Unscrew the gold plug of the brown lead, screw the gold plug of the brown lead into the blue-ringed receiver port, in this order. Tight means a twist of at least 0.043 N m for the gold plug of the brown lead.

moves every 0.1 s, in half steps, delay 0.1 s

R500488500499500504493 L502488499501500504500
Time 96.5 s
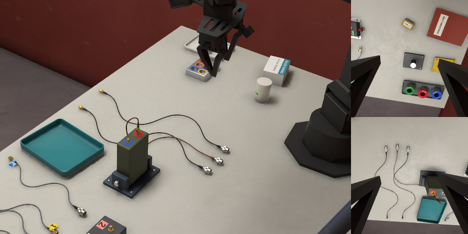C537 R533654500502600501454501411066 L427656362502600499453500412066

R491490498499492504500
R474492497499482504483
R451500496497466505500
R428508496497456505487 L502488501503500503500
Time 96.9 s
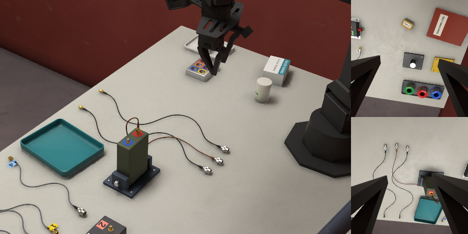C537 R532655500502600501459501409048 L426656361502600499453500412066

R412518499498448507500
R404528499498446507486
R402534500498444507500
R401540498498444507496
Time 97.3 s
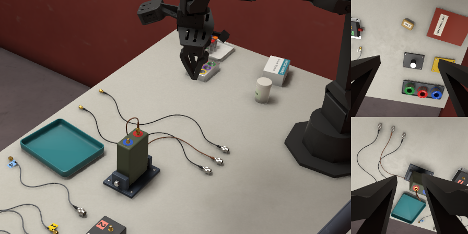C537 R519660499501600500488501401026 L427656361502600499453500412066

R400546500498442507500
R401552502498442507500
R406552505498446507500
R414546507498454509500
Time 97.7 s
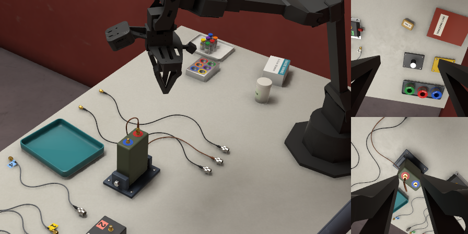C537 R504670498501600500522500403024 L427656362502600499453500412066

R429534507498462509500
R445522504498472507500
R461508503498482507500
hold
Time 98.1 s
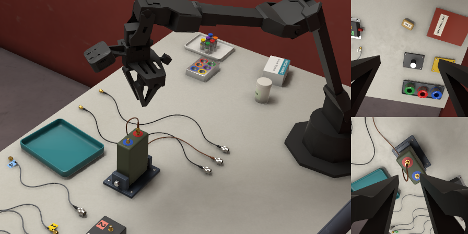C537 R494678499500600500543500410024 L427656362502600499453500412066

hold
hold
R493486504
R493500506497502505500
R496520507495504504500
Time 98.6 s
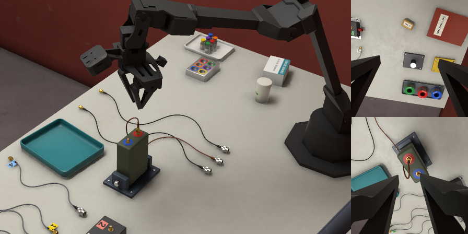C537 R493679498499600500545500411024 L427656362502600499453500412066

R498538509497506503500
R501546510497506503500
R502540508
R502530506496504507497
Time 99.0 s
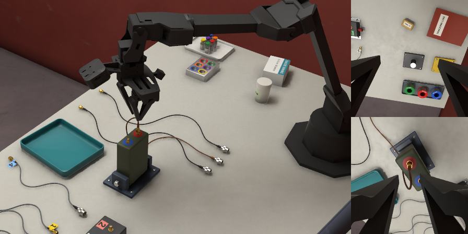C537 R492689499501600499543499410024 L427656362502600499453500412066

R501512504
R499496504
R497482505
R497474505498502507500
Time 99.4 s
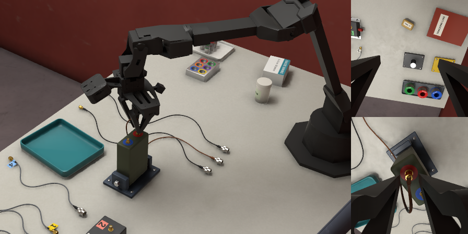C537 R493696499501600498543498410021 L427656362502600499453500412066

R497468505
hold
hold
R497472503500502506500
R499476502499500504479
